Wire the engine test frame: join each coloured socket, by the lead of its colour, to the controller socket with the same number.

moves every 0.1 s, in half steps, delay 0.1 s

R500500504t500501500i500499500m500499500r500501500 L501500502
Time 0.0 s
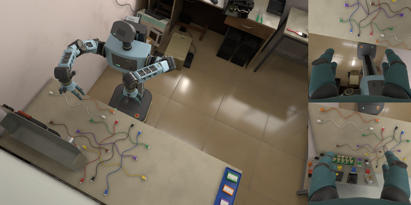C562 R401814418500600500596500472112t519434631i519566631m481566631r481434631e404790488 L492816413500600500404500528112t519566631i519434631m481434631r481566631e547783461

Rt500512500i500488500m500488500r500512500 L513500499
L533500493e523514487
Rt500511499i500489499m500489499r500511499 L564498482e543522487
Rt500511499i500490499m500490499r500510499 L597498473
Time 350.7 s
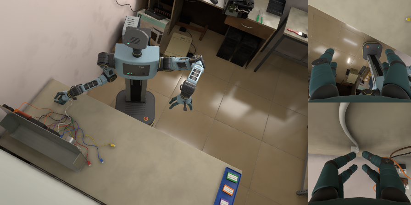C562 R341922460418556488515501401012t516485630i519512631m481513631r481487631e442905515 L571816405499600500400499501112t519566631i519434631m481434631r481566631e595790470

Rt502499501i500495500m500495500r500505500
Ri500495500m500495500r500505500
Rt503504499i500494497m500494497r500506497
R496516500t503517492i500476485m500476485r500524485
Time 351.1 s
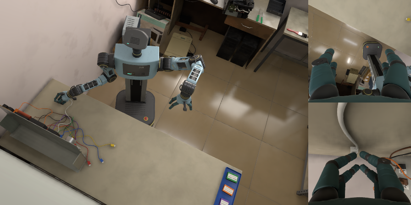C562 R340922460418557488515501401004t516486630i519507631m481507631r481493631e442906515 L571816405500600500400500501112t519566631i519434631m481434631r481566631e595790470

Rt503529483i500462467m500460466r500539466
R497512499t503534474i500459453m500454449r500545449
R500504500t503532476i500460455r500545450
R503494501m500456450
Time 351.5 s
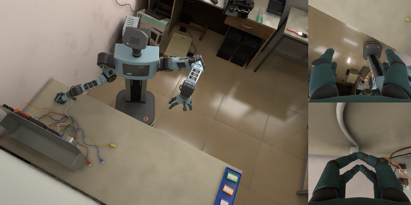C562 R340922460419557488515500401000t516492628i519500628m481504630r481495630e442906515 L571816405500600500400500501112t519566631i519434631m481434631r481566631e595790470

R507476501t502498503i500504503m500500501r500500501
R513458502
R514450504i500503503r500501501
R512456505t501503501m500498500e502500492
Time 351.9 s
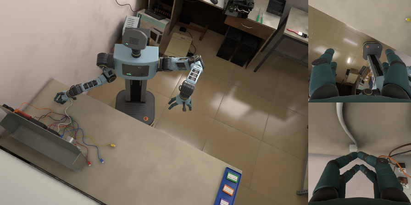C562 R341920460419558488515500401000t518489630i519503630m481506631r481493631e442906515 L570816404500600500400500501112t519566631i519434631m481434631r481566631e595790471

R506472503t501504501
Rt501505500
Rt500506497i500492496m500490495r500510495
Rt500521487i500469479m500467478r500532478
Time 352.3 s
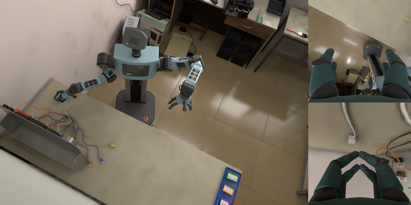C562 R343914460419558487515500401000t519491632i519505632m481507632r481493632e442906515 L570816405500600500400500501112t519566631i519434631m481434631r481566631e595790471

R501496502499500498500t500523485i500466474m500465474r500535474
R504482502501500493500t500512492i500480485m500478485r500522485
R508466502502500487500t500494499i500503497m500502497r500498497
R510456501503500485500t500483501i500520501m500518500r500482500
